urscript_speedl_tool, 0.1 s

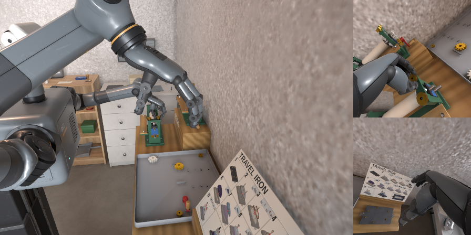R -19 185 404, 0 100 0, 98 0 -21, 96, tips 17 -13 122, 29 106 123, 6 107 125, -18 107 121. L -109 577 1190, -1 100 0, -100 -1 -9, 16, tips 16 -31 123, 25 -64 124, 6 -63 124, -14 -42 57. Base. Camera 775, 0 44 90, 100 -1 0

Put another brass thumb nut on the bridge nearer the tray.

speedl(in_tool([0.000, 0.000, 0.000, 0.00, 0.00, 0.00]), a=5) # right
rq_move(0) # right
set_thumb([0.000, 0.000, 0.000]) # right
set_index([0.000, 0.000, 0.000]) # right
set_middle([0.000, 0.000, 0.000]) # right
set_ring([0.000, 0.000, 0.000]) # right
speedl(in_tool([0.000, 0.005, 0.001, -0.03, -0.01, 2.13]), a=5) # left
rq_move(251) # left
set_thumb([0.000, 0.000, 0.000]) # left
set_index([0.000, 0.000, 0.000]) # left
set_middle([0.000, 0.000, 0.000]) # left
set_ring([0.000, 0.000, 0.000]) # left
set_base([0.000, 0.000, 0.00])
